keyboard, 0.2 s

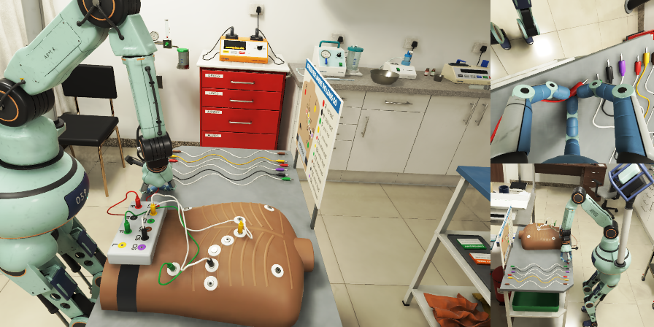R -247 626 889, -14 86 48, 71 -25 66, 10, tips 0 -13 132, 14 8 132, -8 5 133. Base. Camera 631, 3 50 86, 100 -6 0

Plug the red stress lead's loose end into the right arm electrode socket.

> x10 thumb 0 5 -2 index -4 -3 -3 middle 1 0 -4
